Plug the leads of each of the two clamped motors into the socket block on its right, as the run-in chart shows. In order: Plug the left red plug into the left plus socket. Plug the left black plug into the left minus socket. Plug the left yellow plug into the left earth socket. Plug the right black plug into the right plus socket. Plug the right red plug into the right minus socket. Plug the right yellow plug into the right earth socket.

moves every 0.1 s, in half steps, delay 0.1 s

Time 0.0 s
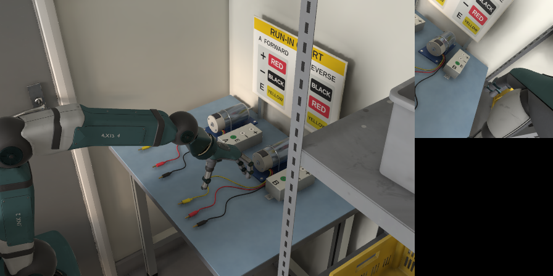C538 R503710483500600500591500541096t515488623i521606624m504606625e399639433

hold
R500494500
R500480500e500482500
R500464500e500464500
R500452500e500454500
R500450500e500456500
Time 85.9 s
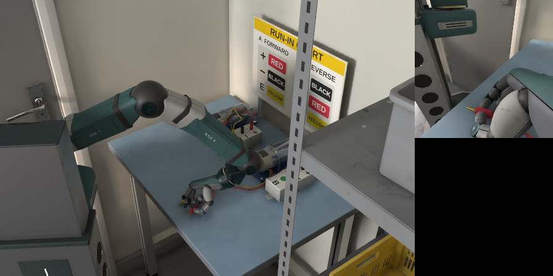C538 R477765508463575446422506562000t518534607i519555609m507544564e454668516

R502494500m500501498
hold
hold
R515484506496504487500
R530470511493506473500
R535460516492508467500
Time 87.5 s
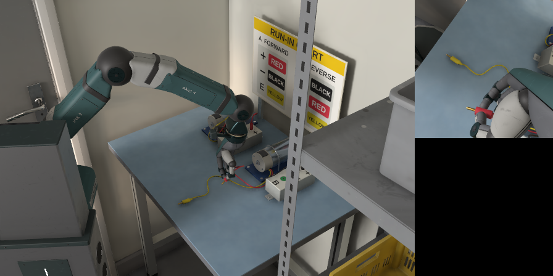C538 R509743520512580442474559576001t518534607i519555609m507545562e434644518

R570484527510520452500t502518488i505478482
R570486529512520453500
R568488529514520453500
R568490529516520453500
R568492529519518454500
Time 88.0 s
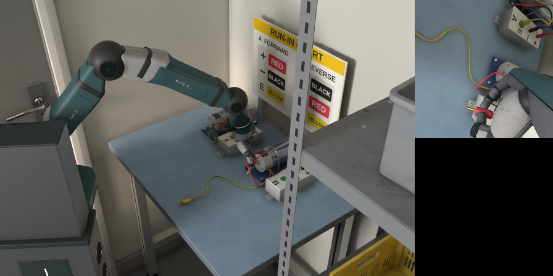C538 R528739527535576445515553583001t518534607i519555609m507545562e432641519

R568498529519516454500
R566506529521516456500t502520487i505477482
R562514528521514460500t502521486
R559518526522512462500
R555524525520510464500
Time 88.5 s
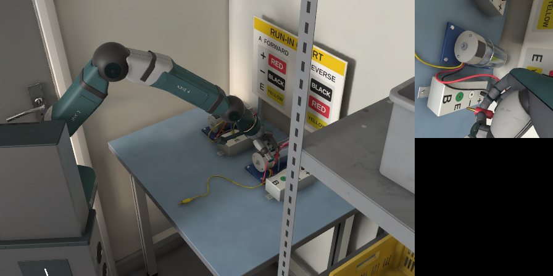C538 R546739534554569452544526586001t518534607i519554610m507545562e436646521

R551528524521508466500
R546532522519506470500
R540530520516506475500
R522520512509502484500
hold
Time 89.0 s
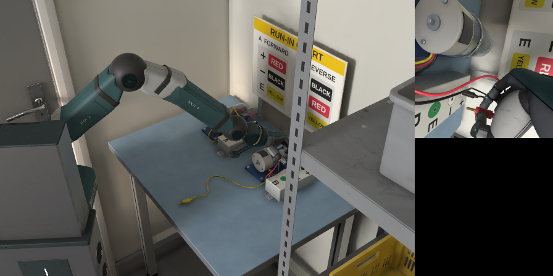C538 R559745540568560458554499584000t518534607i519554610m507545562e444654523

Rt502520487i505478483
Rt502517490i504481486m500501499
R500504500t501512493i503484490
R500514500504502499500t501511494i503486491
R498524498506504501500
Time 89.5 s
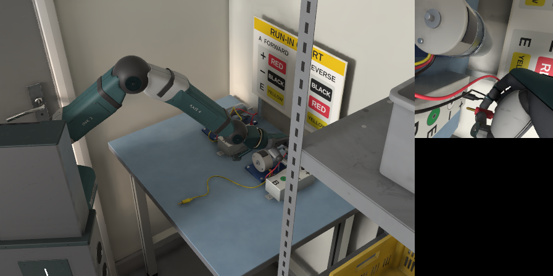C538 R560746540569559458553498585001t518534607i519554610m507546562e444655523

R498526498m500499501
R498524500502502502500
R500518500
R500514500
R500512500
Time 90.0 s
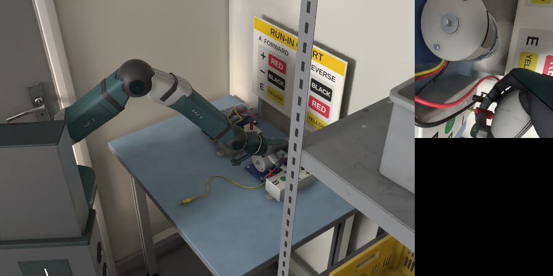C538 R559752540567562459555495583001t518534607i519554610m507545562e447658523

R500512500
hold
Rt502513493i504484489
Rt502515491i504482487
Rt502517490i504481486
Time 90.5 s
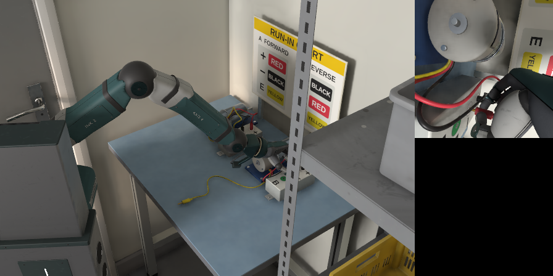C538 R559754540567561459555495583001t517534607i519554610m507545562e447659524

Rt503519488i505479484
R498504500t503521486i505477482
R498510500t503522486i505477481
R498516498
R498520498
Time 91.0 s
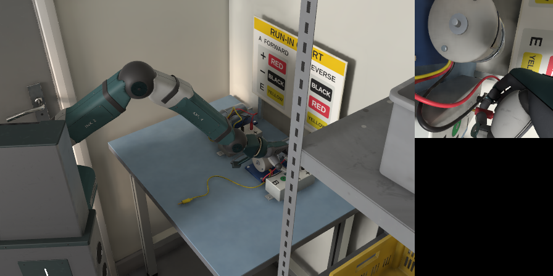C538 R559754540567561459555495583000t517534607i519554610m507545562e448660524

R498518498
R496520499
R498524498
R498526498
R496526499
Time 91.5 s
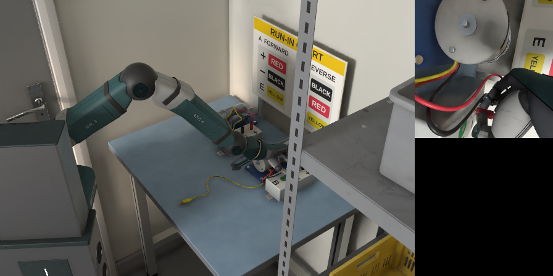C538 R559757540568561459555495583000t516534607i519555610m507545562e449661524

R496518499
hold
hold
R496512499
R496506499
R496502499
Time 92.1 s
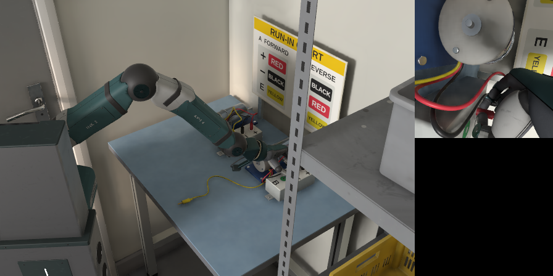C538 R559757540568561459555495583000t516534607i519555610m507545562e449661524

R496498499
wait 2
Rt504520487i505479483m500500501
R496498499t503510494i502492492m500499505
Rt501497500i499508497m499499509
Rt501492500i499513498m499501508
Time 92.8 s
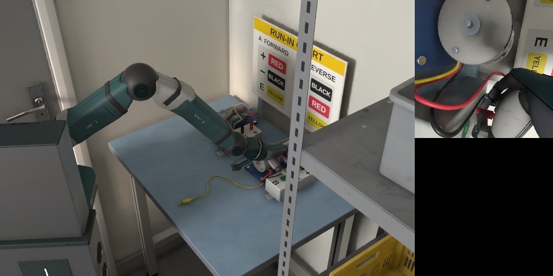C538 R559757540567561459555495583000t517534607i519555610m507544565e448660524

Rt501491500i498514499m500500506
Rt500492500i498509500m500499504
Rt500497500i499503500m500499503
hold
R496494503i500499500
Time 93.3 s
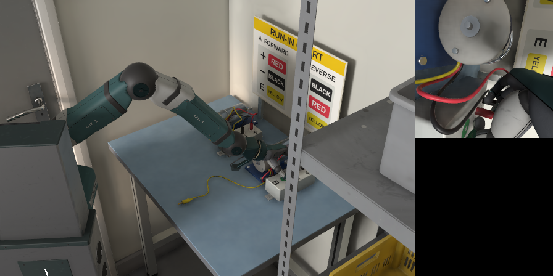C538 R559757540567561459555495583016t517525606i517569608m506543574e448660524

R487486508500498500500
R477476508498498502500
R466466504495496507500
R457460497492496514500
R448456491489496520500
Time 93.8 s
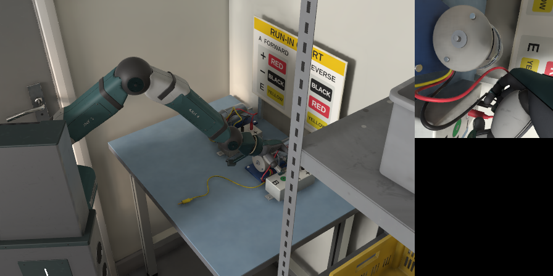C538 R553751541566563459553499585015t517525607i517568608m506543574e442652524

R443460485482492525500
R440468484477488532500
R440476484474484537500
R445482485474482537500
R445486485474480539500
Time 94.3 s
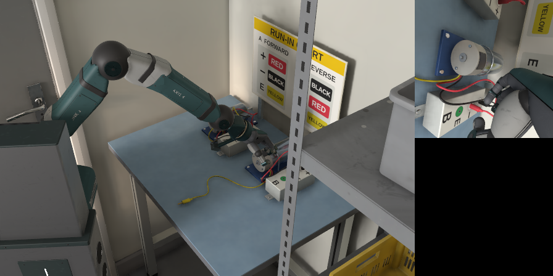C538 R537742537554570453541528587015t517525607i517568608m506543574e431641521

R444486483474478539500
R442490484477476541500
R442494484479474542500
R442498484479474542500
R440504484481472542500
